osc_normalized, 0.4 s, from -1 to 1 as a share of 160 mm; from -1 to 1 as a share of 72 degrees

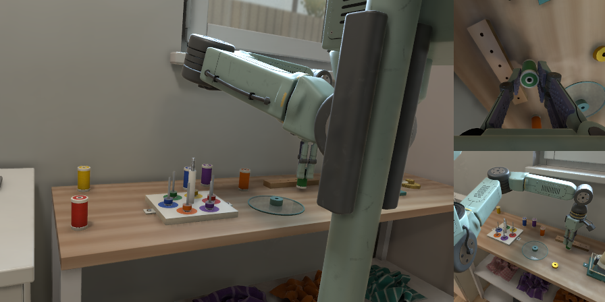R 641 -257 59, 0 0 -100, -94 35 0, 27. Base. Camera -125 406 280, 87 -47 -18, -46 -88 9

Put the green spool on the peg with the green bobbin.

[-0.026, 0.486, 0.151, 0.000, 0.000, 0.000, 0.63, 0.000, 0.000, 0.000]
